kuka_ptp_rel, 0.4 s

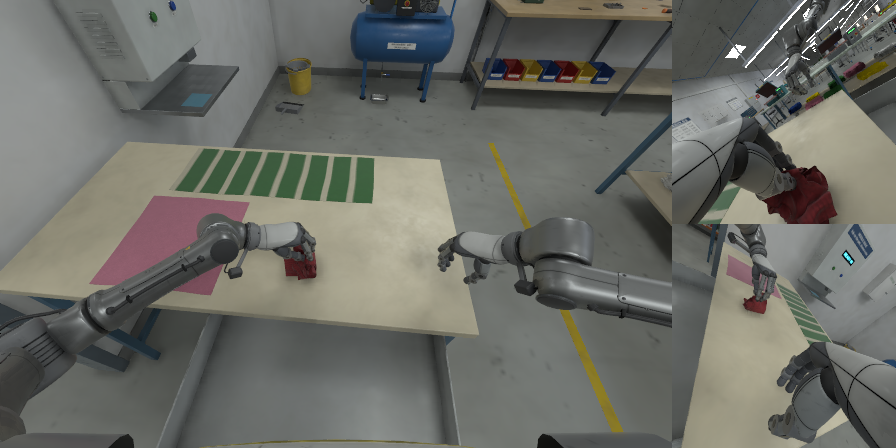R joints 20 80 -54 134 44 -37 24, 464 -287 924, 0 1 -100, 70 71 1, 40, tips 14 22 135, 25 79 135, 7 78 135, -11 79 131. L joints 23 44 -43 114 74 -40 -31, 537 79 885, 12 -38 -92, -26 88 -40, 1, tips 17 -41 136, 26 -58 137, 7 -58 137, -11 -51 131. Torso joints 813. Base. Head 0 50. Camera 131 -1 1507, 64 0 -77, 0 -100 0

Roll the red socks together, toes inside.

R: PTP_REL {A1 0.14, A2 0.04, A3 -0.02, A4 -0.01, A5 0.20, A6 -0.03, A7 -0.05}
R: GRIP(39.8)
L: PTP_REL {A1 -10.87, A2 0.31, A3 7.84, A4 -1.75, A5 19.96, A6 10.31, A7 -22.91}
L: GRIP(0.0)
SET_torso({t1 -0.8})
